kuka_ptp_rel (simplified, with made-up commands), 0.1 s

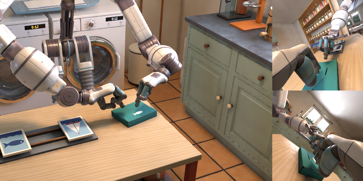R joints 100 33 -127 88 39 38 26, 653 51 68, 13 67 -73, -4 74 67, 0, tips 30 54 100, 26 60 154, 8 54 93. L joints 25 27 -9 104 79 -55 -40, 653 134 63, 20 -51 -84, -59 62 -52, 0, tips 30 -54 100, 26 -60 154, 8 -55 93. Torso joints 523. Base. Camera 2025 -499 937, -80 36 -47, 39 92 4

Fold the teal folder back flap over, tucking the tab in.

R: PTP_REL {A1 0.60, A2 0.33, A3 -0.03, A4 0.60, A5 -0.08, A6 -0.22, A7 0.34}
L: PTP_REL {A1 0.12, A2 0.25, A3 0.12, A4 0.51, A5 -0.07, A6 -0.21, A7 0.65}
